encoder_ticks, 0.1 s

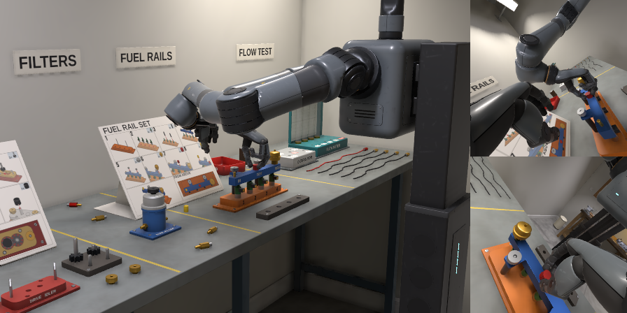R joints 80 20 -82 73 110 -105 -136, 486 4 124, 0 1 -100, -90 -44 0, 15, tips 17 30 123, 25 63 125, 6 60 125, -13 40 66. L joints 28 72 -31 110 123 -43 -55, 549 161 206, 16 -43 -89, -30 84 -46, 33, tips 17 -22 123, 26 -71 125, 6 -71 125, -13 -40 67. Torso joints 753. Base. Camera -581 1487 544, 60 -77 -21, -79 -61 0
2961,2270,1120,2880,3298,849,502,15,17,30,123,25,63,125,6,60,125,-13,40,66,2361,2864,1700,3299,3446,1562,1418,33,17,-22,123,26,-71,125,6,-71,125,-13,-40,67,753,0,0,2048

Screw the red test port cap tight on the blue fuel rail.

2976,2277,1099,2876,3332,870,523,14,17,32,123,25,62,124,6,60,124,-13,40,66,2364,2863,1697,3299,3443,1562,1420,34,17,-21,124,26,-71,125,6,-72,124,-13,-40,66,754,0,0,2048
